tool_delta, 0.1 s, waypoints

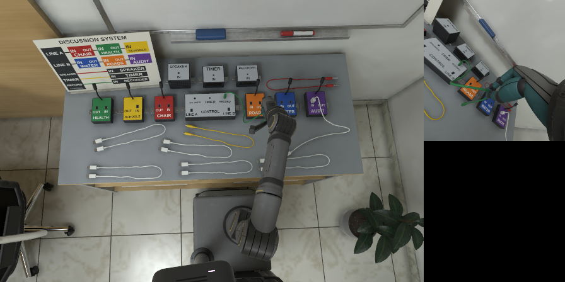R 200 997 340, 4 100 0, -3 0 100, 0, tips 14 35 104, 19 41 105, 5 38 53. Base. Camera 1280, 2 97 23, 100 -2 0

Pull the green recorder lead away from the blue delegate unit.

R500501500500500500500t500513495i498488494m500499500 B500500500
